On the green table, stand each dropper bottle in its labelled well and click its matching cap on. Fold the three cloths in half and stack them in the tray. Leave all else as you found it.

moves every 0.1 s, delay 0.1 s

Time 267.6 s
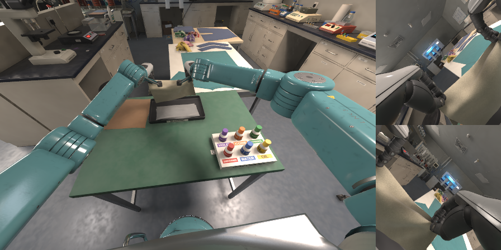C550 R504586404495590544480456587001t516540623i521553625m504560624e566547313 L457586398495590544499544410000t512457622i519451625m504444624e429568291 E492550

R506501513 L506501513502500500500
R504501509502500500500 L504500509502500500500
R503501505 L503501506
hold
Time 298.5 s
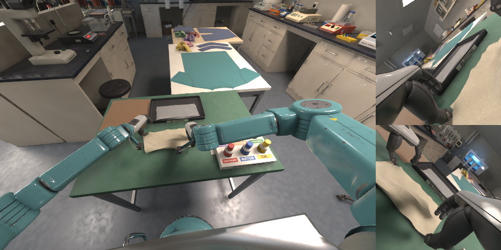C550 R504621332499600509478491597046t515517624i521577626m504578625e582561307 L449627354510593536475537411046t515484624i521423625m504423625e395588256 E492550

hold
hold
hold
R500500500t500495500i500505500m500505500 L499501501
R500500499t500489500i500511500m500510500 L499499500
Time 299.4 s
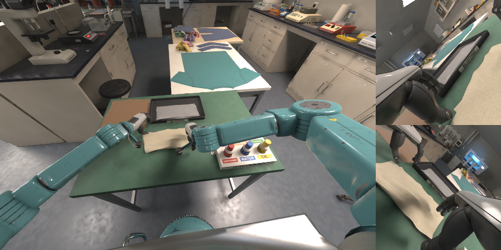C550 R504622331499600509479491597074t515503624i521592626m504591626e582562306 L448624353510593536475537411045t514483625i521423625m504423625e394587256 E492550

R499501496 L503489489498497501500
R500501496 L506493485496495501500
R500501497 L508496482496495501500
R500502497 L508497481495495501500
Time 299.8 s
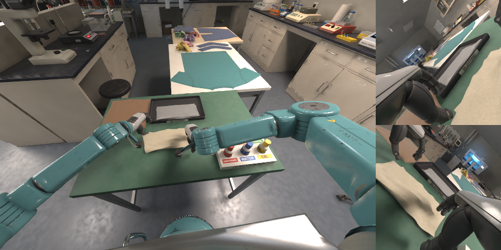C550 R504622329499600509479491597075t515502624i521592626m504591625e582563306 L450620348507594532480533408046t515484625i521423625m504423625e394588255 E492550

L508498480495494502500
R500502498 L508497480495494502500
R500502497 L509498480495495501500
R499502497 L508498481495495501500
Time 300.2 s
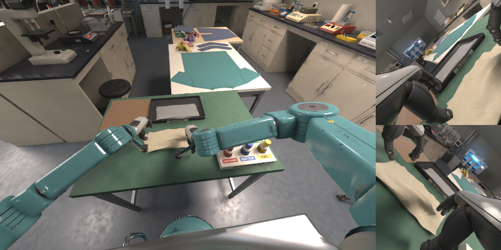C550 R504623328499600509479491597075t515502624i521592626m504591625e582563306 L453619339502597526487526404046t515484625i521423625m504423625e396591254 E492550

R499503498 L508499481495494501500
R500505498 L508501481496494501500e506504501
R500508498 L508504482496494501500
R500509499e498502500 L507506484496495500500
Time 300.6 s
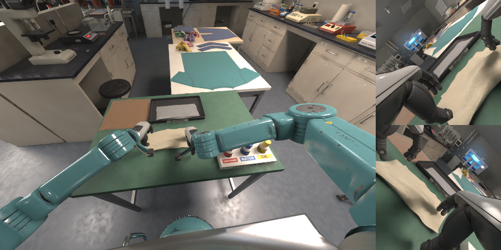C550 R503625327499600509479491597075t515502624i521592626m504591625e581565306 L456619331499598520495520402046t515484625i521423625m504423625e398593254 E492550

R499509500 L506507486496496500500
R499507500 L504506489498496500500
R500506499 L503504493499497500500
L502502495499498500500
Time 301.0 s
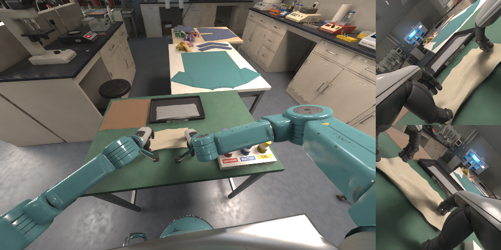C550 R503628327499600509479491597075t515502624i521592626m504591625e581566306 L458622326498599517500517401046t515484625i521423625m504423625e401595252 E492550

R500501500 L501501498
hold
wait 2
R500501500
hold
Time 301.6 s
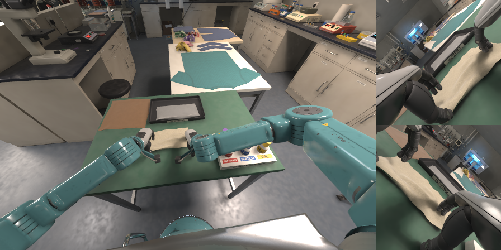C550 R503628327499600509479491597075t515502624i521592626m504591625e581566305 L459622325498599516501516401046t515484625i521423625m504423625e401595252 E492550

R500502500
R500502500
R500502500
R500502500
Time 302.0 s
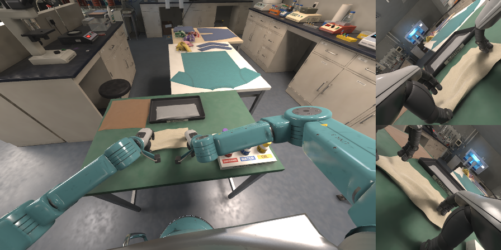C550 R503629327499600509479491597075t515502624i521592626m504591625e581566305 L459622325498599516501516401046t515484625i521423625m504423625e401595252 E492550

R500502500
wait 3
Rt500507501i500496500m500495500
Rt500513501i500490500m500489500
Rt500513500i500490500m500488500
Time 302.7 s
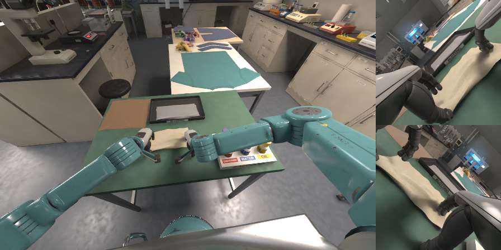C550 R503629327499600508479492597069t514503625i521588626m504587626e581566306 L459622325498599516501516401046t515484625i521423625m504423625e401595253 E492550

Ri500490500m500494500
Rt501510500i500496500m500495500
R500501501t501504500i500495500
Rt501504500
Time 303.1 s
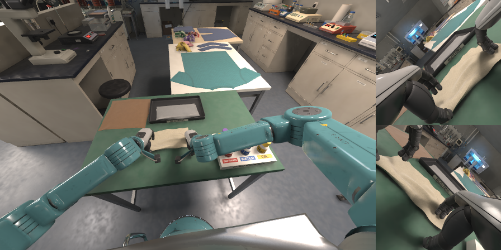C550 R503629327499600508479492597052t515511625i521579626m504578626e581566306 L459622325498599516501516401046t515484625i521423625m504423625e401595253 E492550

Rt500504500
Rt500505500
Rt500502500i500497500m500499500
Rt501508499i500494499m500496499
Rt501514498i500490498m500494499
Rt500503500i500503500m500501500
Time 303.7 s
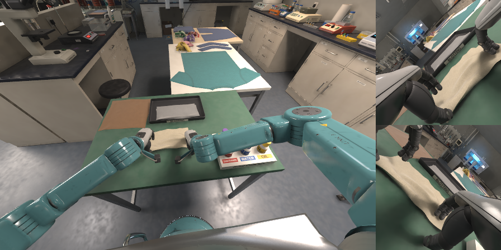C550 R503629327499600508479491597043t515516624i521572625m504575625e581566305 L459622325498599516501516401046t515484625i521423625m504423625e401595252 E492550

R500501500
R500501500
R500502500
Rt500495500
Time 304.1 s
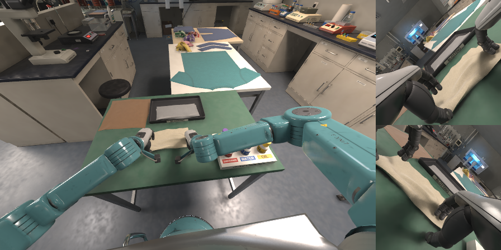C550 R503629327499600509479491597042t515520624i521577626m504577625e581566305 L459622325498599516501516401046t515484625i521423625m504423625e401595252 E492550

hold
Rt500494501
Rt500494501
Rt500494501
Rt500493501
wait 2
R501502499499500500500t500493500
R501502500t500493500
